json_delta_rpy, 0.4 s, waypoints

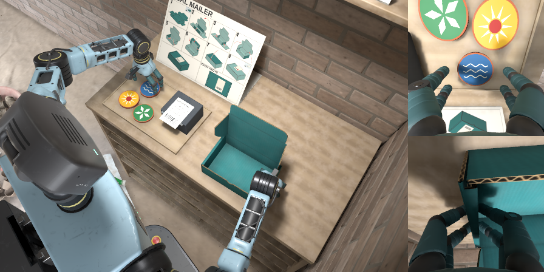R 550 -108 846, 42 13 -90, -26 96 2, 4, tips 19 -12 128, 19 8 128, -19 10 129, -19 -10 128. L 452 498 867, 0 0 -100, -27 96 0, 89, tips 19 53 131, 19 -53 131, -19 -52 131, -19 53 131. Base. Camera 117 -311 1989, 28 38 -88, 79 -61 -1

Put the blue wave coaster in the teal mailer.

{"right": {"position": {"x": 0.2, "y": 0.0, "z": 0.0}, "rotation": {"roll": 0.1, "pitch": 0.0, "yaw": -0.2}, "grip": 0.00, "thumb": {"thumb_x": 0.0, "thumb_y": 1.4, "thumb_z": -0.3}, "index": {"index_x": 0.0, "index_y": -2.3, "index_z": -0.8}, "middle": {"middle_x": 0.0, "middle_y": -2.8, "middle_z": -0.9}, "ring": {"ring_x": 0.0, "ring_y": 2.9, "ring_z": -0.9}}, "left": {"position": {"x": 1.4, "y": -1.9, "z": -41.3}, "grip": 0.72, "thumb": {"thumb_x": 0.0, "thumb_y": -3.0, "thumb_z": 0.5}, "index": {"index_x": 0.0, "index_y": 3.5, "index_z": 0.5}, "middle": {"middle_x": 0.0, "middle_y": 4.0, "middle_z": 0.5}, "ring": {"ring_x": 0.0, "ring_y": -4.0, "ring_z": 0.5}}, "base": {"forward": 0.1, "left": 0.0, "turn_left": 0.0}}
